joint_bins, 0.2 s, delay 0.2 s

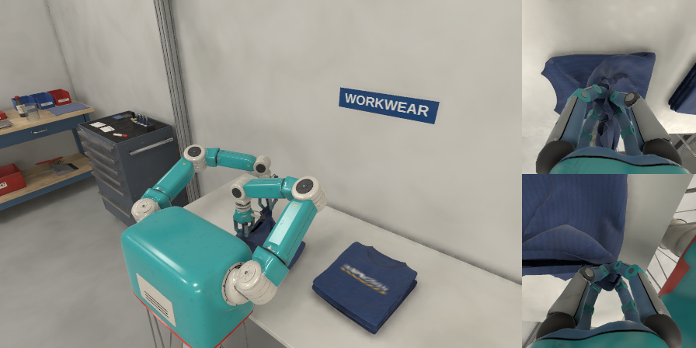R joints 119 30 -85 110 115 -74 -44, 307 16 183, 0 1 -100, -81 59 0, 2, tips 0 -5 124, 7 0 123, 0 10 124, -13 0 123. L joints 110 37 -90 80 -65 75 26, 509 49 184, 3 -13 -99, 81 -58 10, 6, tips 0 5 123, 11 0 123, 0 -15 120, -6 0 123. Torso joints 375. Base. Camera -414 -719 1014, 66 58 -48, 64 -76 -4

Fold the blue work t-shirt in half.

128 133 127 132 128 129 134 0 128 128 128 128 128 128 128 128 128 128 128 128 128 120 130 119 129 131 121 0 128 128 128 128 128 128 128 128 128 128 128 128 128 128 127 135
